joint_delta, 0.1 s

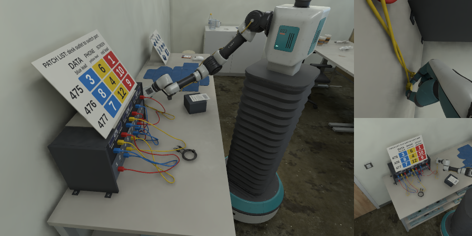R joints 13 35 54 -10 -27 -4, 461 -662 14, 1 -72 -70, 100 1 0, 4, tips 15 33 124, 15 61 125, 7 43 73, -10 40 65, -21 39 59. Torso joints 448. Base. Camera 1116 294 683, -59 -56 -58, -69 72 0

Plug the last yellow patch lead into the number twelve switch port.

R502499495498503500496t501507498i501494497m500501500r500500499l501500500 B500500500
